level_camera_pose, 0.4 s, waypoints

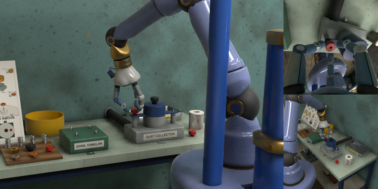R -22 399 1603, 24 97 10, 95 -25 16, 34, tips 0 -25 146, 22 12 146, -21 12 146. Base. Camera 521, 0 22 98, 100 -1 0
R495600651524597510595475516034t500500500i500500500m500500500 B500500500

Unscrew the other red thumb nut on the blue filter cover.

R495602651524596511587484454025t500505500i496498500m504498500
